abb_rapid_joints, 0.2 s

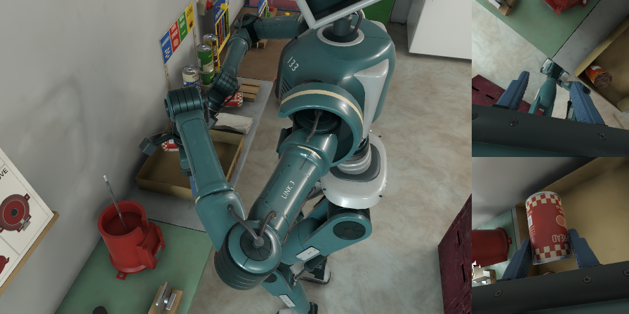R joints 70 28 -93 119 -147 62 -71, 427 38 901, 50 46 -73, 2 -85 -52, 53. L joints 90 80 -69 136 -75 104 -99, 294 297 1045, 1 0 -100, 40 -92 0, 61. Torso joints 393. Base. Camera 50 829 1692, 19 -68 -71, -97 -24 -3
T_ROB_R: MoveAbsJ [69.9,28.2,-92.6,119.5,-147.2,62.3,-70.6], vmax, fine, tool0;
T_ROB_R: g_MoveTo 52.9;
T_ROB_L: MoveAbsJ [89.7,80.1,-69.1,136.2,-75.4,104.0,-98.7], vmax, fine, tool0;
T_ROB_L: g_MoveTo 61.3;
Set_torso [392.9];
Set_base [0.0,0.0,0.0];

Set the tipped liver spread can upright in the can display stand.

T_ROB_R: MoveAbsJ [61.0,30.1,-84.8,121.8,-150.7,64.9,-50.8], vmax, fine, tool0;
T_ROB_R: g_MoveTo 42.0;
Set_base [0.1,0.2,0.0];
